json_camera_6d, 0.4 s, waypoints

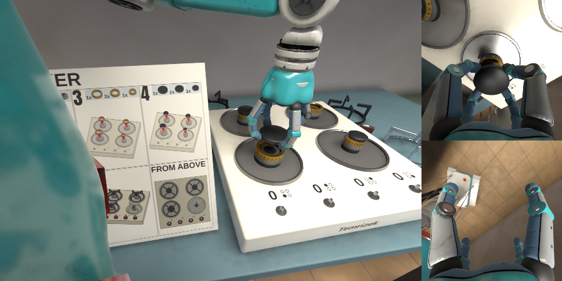R 407 137 -190, 1 78 62, 15 61 -78, 126, tips 0 -73 123, 72 0 123, 0 72 123, -72 0 123. L 126 -14 359, 0 79 61, 98 -11 14, 50, tips 0 31 122, 31 0 122, 0 -33 122, -32 0 122. Base. Head 52 38. Camera 340, 0 -79 -61
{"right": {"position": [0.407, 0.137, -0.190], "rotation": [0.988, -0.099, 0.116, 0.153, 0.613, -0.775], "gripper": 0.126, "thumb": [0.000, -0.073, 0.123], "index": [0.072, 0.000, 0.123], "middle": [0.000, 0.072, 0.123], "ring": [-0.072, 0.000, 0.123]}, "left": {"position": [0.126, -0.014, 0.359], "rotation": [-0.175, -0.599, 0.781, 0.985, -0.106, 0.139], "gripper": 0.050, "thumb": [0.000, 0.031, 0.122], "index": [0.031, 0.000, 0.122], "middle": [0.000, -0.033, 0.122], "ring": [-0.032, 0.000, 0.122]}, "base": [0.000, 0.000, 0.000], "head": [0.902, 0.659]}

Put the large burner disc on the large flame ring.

{"right": {"position": [0.407, 0.137, -0.190], "rotation": [0.988, -0.099, 0.116, 0.153, 0.613, -0.775], "gripper": 0.126, "thumb": [0.000, -0.073, 0.123], "index": [0.072, 0.000, 0.123], "middle": [0.000, 0.072, 0.123], "ring": [-0.072, 0.000, 0.123]}, "left": {"position": [0.125, 0.001, 0.372], "rotation": [-0.175, -0.599, 0.781, 0.985, -0.106, 0.139], "gripper": 0.035, "thumb": [0.000, -0.001, 0.104], "index": [-0.013, 0.002, 0.092], "middle": [0.000, 0.013, 0.092], "ring": [0.013, 0.002, 0.092]}, "base": [0.000, 0.000, 0.000], "head": [0.900, 0.658]}
